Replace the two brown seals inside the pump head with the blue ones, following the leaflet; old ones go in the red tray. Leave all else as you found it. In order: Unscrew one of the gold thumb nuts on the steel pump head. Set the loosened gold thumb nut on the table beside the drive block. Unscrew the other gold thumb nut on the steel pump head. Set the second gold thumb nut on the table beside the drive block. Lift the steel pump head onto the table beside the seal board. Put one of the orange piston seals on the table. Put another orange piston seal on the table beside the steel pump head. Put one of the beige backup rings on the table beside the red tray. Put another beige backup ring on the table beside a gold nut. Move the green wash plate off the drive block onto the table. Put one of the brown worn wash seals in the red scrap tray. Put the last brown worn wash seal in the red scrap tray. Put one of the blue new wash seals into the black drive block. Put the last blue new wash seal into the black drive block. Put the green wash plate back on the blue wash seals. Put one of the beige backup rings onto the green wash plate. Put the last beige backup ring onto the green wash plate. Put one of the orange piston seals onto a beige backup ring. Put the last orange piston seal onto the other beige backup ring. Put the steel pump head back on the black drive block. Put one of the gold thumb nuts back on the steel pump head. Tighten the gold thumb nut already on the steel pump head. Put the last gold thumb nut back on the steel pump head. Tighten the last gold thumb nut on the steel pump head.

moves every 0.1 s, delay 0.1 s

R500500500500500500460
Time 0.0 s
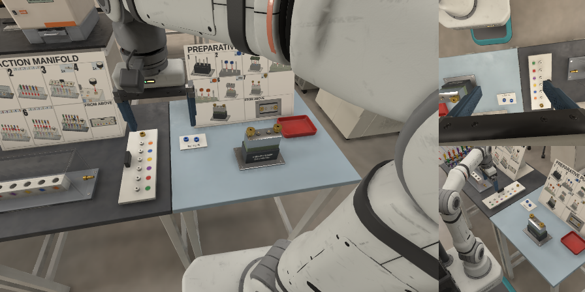C547 R469573329500600499401500485110e535513264

R505502503500500500460
R514505508500501500460
R526509514501502500460
R536512519501503499460
R542514523500503499463
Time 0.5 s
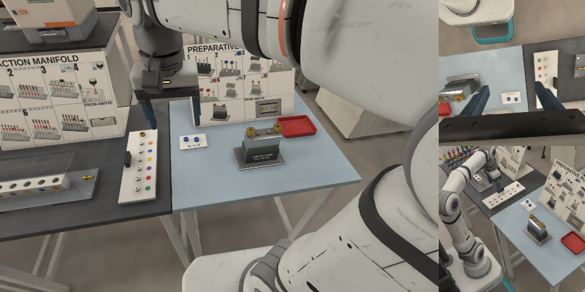C547 R478577335500600500401500488072e536514261

R544515525500503500500
R545516525500503500500
R545516524500504499500
R544516525500504499500
R545516525500503499500
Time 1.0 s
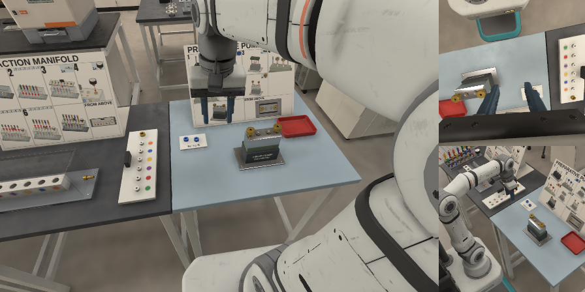C547 R501585348499600499400499494044e533513261

R545515525501503499500
R545515525501503499500
R545516525500504499500
R545516525500504499500
R544516526501503499500
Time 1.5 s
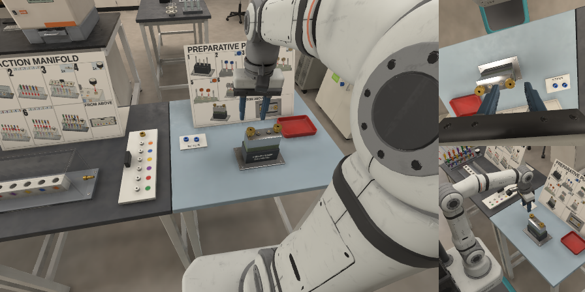C547 R524593361500600499400500500044e531513270

R543515525501503499500
R537513521500503500500
R528510516500502500500
R517506510
hold
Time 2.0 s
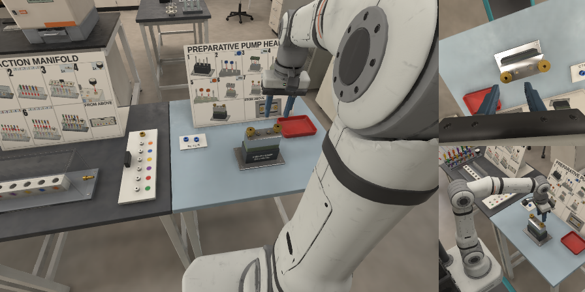C547 R541599370499600500400499504044e533514281

hold
hold
R500501499500501499490
R502507496
R504514492500501500500
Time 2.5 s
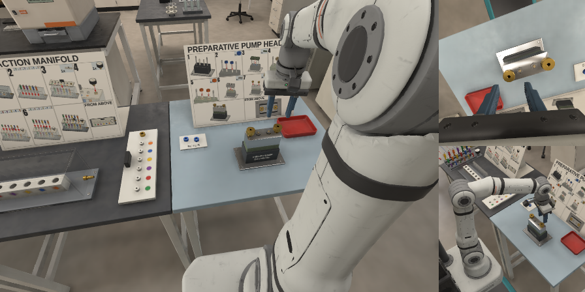C547 R541600370500600500400500505036e533514281

R504521493
R502523496500501500500
R500519499
R500512500
R500505500
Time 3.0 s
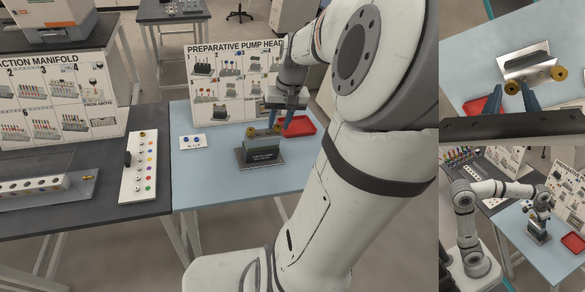C547 R542610368500600500400500506034e533514283

hold
hold
hold
R500500500500500500483
hold
hold
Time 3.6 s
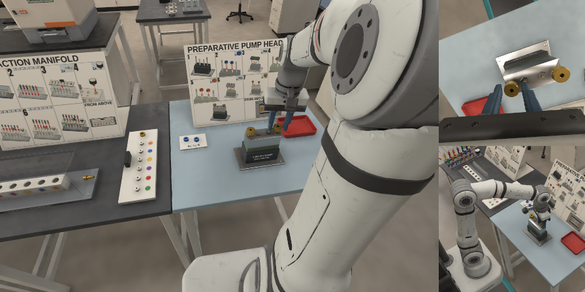C547 R542610368500600500400500506026e533514283

hold
hold
hold
R499500500500488500500
R499500500500466500490
R499500500500449500500
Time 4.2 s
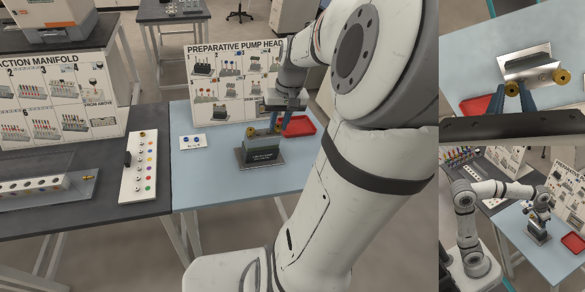C547 R542610368500600500401500486025e533514283

R499500499500443500500
R499500499499443500500
R499500499499443500500
R500500499499443500500
R500500500499443500500
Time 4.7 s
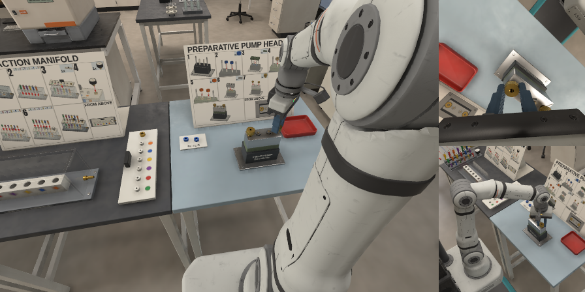C547 R542610368500600500460500409025e533514282

R500500500499443500500
R500500500499443500500
R500500500499443500500
R500500500499443499500
R500500500499443499500
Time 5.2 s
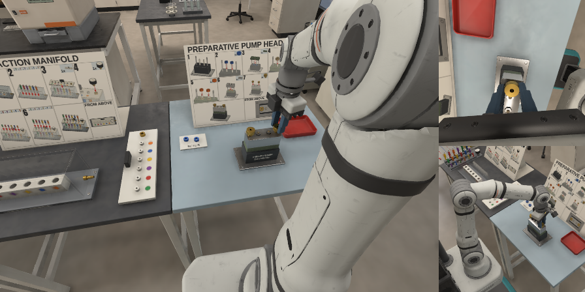C547 R542610368500600500557500418025e533514283

R500500500499443499500
R500500500499455500500
R500500500499477500500
hold
hold
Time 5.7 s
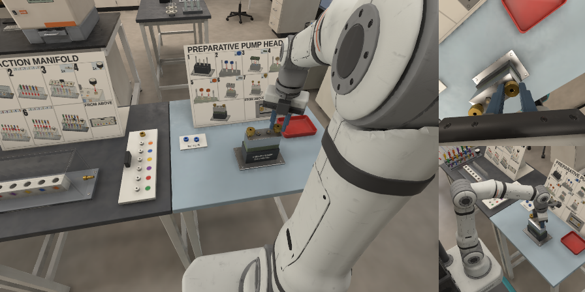C547 R542610368500600500594500466025e533514283

R499500500500500500510
R499500500500500500506
hold
hold
R501499500500504500500
R501499500500525500500
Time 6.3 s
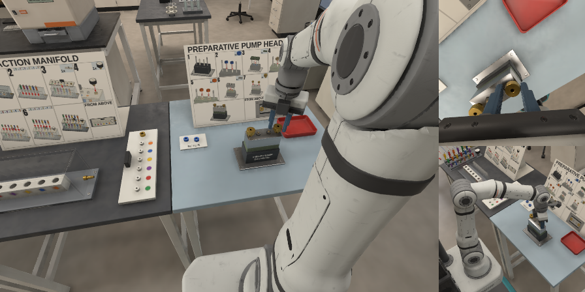C547 R542610368500600500594500465031e533514283

R500500500500547500500
R500500500500559500500
R500500500500561500500
R500500499501562500500
R500500499501562500500
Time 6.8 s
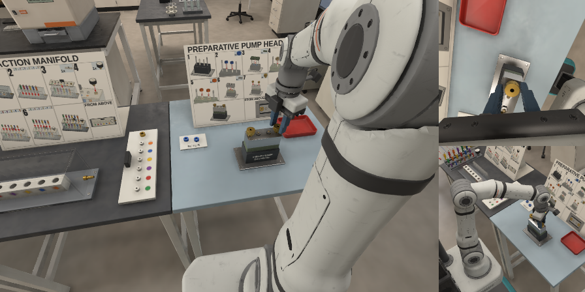C547 R542610368500600500533500406031e533514283

R500500500500562500500
R500500501500562500500
R500500500500562500500
R500499499500562500500
R500499500500562500500
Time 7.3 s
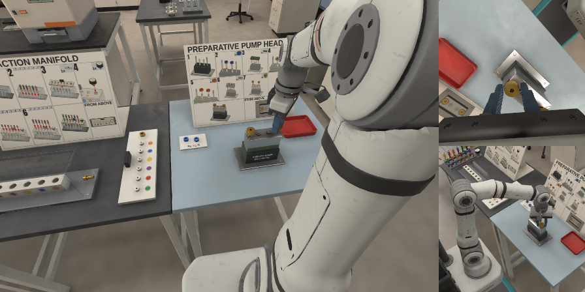C547 R542610368500600500430500429031e533514283

R500500501501562500500
R500500500501562500500
R500500499501562500500
R500500500500561501500
R500500500500561501500
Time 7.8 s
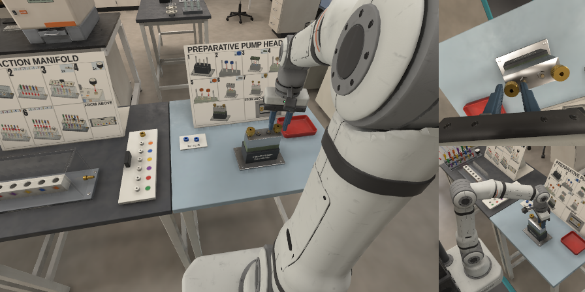C547 R542610368500600500405500531031e533514283

R500500500500562500500
R500500500501562500500
R500500500501562500500
R500500500501562500500
R500500500500562500500
